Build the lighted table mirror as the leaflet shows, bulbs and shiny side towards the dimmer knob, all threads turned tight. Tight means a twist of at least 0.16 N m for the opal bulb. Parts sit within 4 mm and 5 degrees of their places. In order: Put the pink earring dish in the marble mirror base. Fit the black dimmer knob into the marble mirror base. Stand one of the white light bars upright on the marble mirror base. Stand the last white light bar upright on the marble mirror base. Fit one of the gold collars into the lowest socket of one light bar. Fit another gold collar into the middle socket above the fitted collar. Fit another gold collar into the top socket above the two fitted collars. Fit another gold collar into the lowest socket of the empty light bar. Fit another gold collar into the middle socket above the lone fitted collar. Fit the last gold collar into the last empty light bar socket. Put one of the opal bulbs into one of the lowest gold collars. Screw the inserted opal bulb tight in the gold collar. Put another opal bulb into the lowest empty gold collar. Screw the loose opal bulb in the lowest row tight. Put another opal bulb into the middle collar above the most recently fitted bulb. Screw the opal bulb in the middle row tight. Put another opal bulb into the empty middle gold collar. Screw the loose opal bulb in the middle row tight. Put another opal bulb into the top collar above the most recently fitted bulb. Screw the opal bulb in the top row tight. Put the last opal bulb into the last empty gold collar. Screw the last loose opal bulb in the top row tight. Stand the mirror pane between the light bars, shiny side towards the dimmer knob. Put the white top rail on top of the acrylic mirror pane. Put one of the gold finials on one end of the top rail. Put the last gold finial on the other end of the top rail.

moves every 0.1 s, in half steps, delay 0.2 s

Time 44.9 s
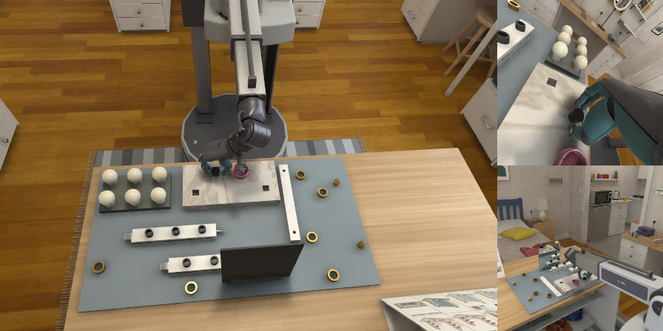C556 R484726398500600500403500524037t515521622i524573623m506573623r492532578l482532570e509677415

Rt500505500i500496500m500495500
Ri500496500m500495500
Rt500505500i500496500m500495500
Rt500504500i500495500m500495500
Rt500504500m500495500
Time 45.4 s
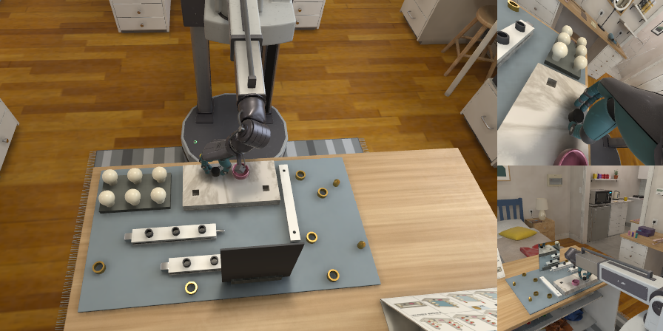C556 R484726398500600500403500524028t515526622i524570623m506568623r492532578l482532570e509677415

Rt500499500i500495500m500499500
Ri500495500
Ri500495499m500500499
Ri500495499
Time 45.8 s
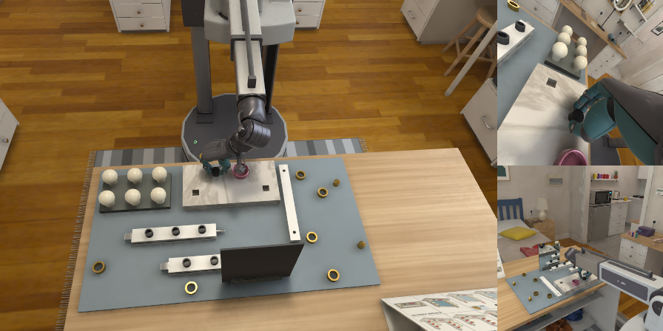C556 R484726398500600500403500524024t515527622i524564623m506566624r492532578l482532570e509677415

Rt500506499i499498500m500496499r500499499
Rt500510497i499497499m500494498r500499496l501499497
Rm500495499l502499496
Rt501510497i499495499m500494498r500499496
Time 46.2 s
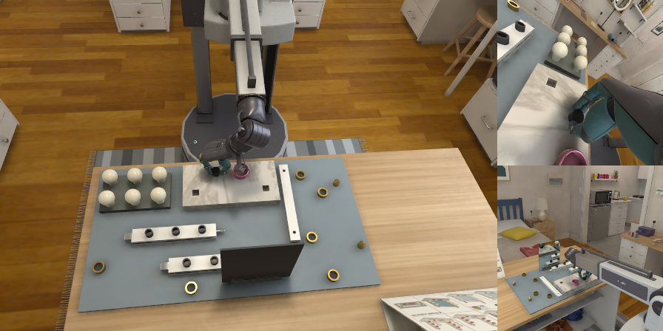C556 R484726398500600500403500524022t515527622i524562623m506565623r492531578l482532570e509677415

Rt501511497i499494499m500493498r500499496l502499496
Rt501512497i499493499r500499496l501499496
Rr500499496l501499496
Rt501516495i498492498m499491496r500499496l501500497
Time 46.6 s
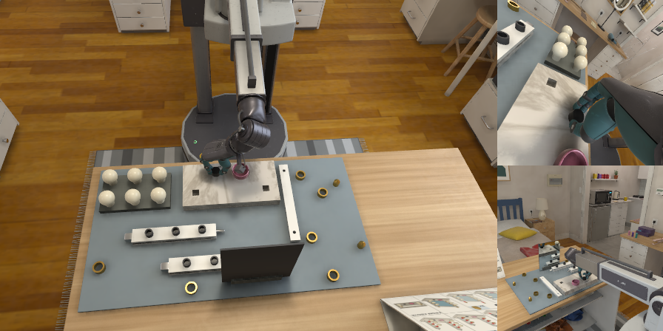C556 R484726398500600500403500524020t515528622i524562623m506565623r492530574l483531565e509677415

R499502499t503528488i497486496m499485493r500499496
R499500499t505538481i496480493m499479490r500499496l500501498
R500502500t505538480r500499496l500500498
R500506500t505539480i497479492m498478489r500499496l500500498
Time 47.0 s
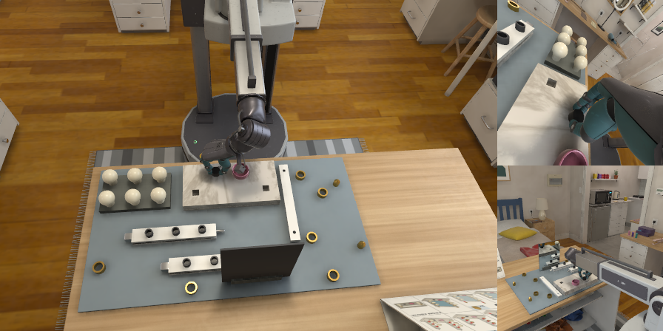C556 R484726398500600500403500524018t515529621i523561622m506564623r492529570l484530561e509677415

R499510499t505541478i497477492m496477489r500500496l500501498
R499514499t506545473i496475490m496474486
R500518500t508548468i494475489m496472484
R500524500t509550465i492478490m496470483r500501498
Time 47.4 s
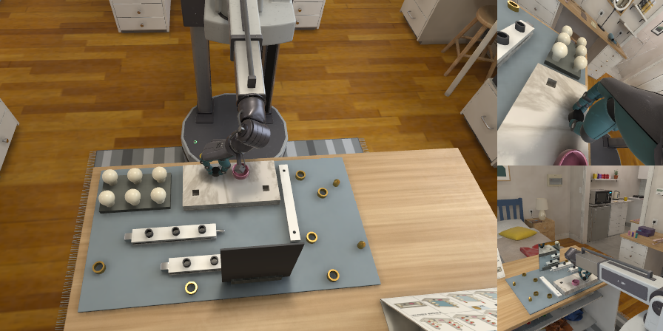C556 R484727398500600500403500524017t515529622i527557622m508564623r492528566l483531557e509678415

R500530500i493475489m497471484l501500500
R500534500i494474488
R499536501
hold
